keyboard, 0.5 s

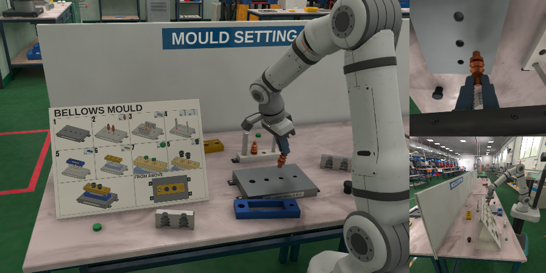R 255 507 988, 36 92 16, -39 -1 92, 11. Base. Camera 622, 1 43 90, 100 -2 0

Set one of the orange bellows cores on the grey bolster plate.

> a11 f4 s33 i6 q1 l13 x11
